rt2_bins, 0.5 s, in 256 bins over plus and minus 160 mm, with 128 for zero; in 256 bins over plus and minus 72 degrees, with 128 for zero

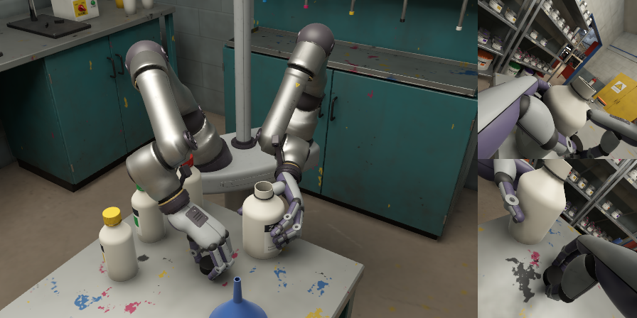R 574 -325 18, -1 0 -100, 79 62 -1, 37, tips 16 23 138, 25 77 139, 5 76 139, -14 75 134. L 561 -203 78, 29 -92 -26, -95 -30 0, 93, tips 17 3 137, 28 -106 138, 5 -107 138, -17 -107 134. Camera 1263 -525 725, -79 31 -53, 37 93 -1

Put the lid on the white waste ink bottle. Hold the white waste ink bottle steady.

0 128 130 161 128 120 130 207 130 153 119 127 112 123 128 123 125 128 126 128 128 128 128 128 128 128 66 128 123 128 128 130 128 128 134 128 129 134 128
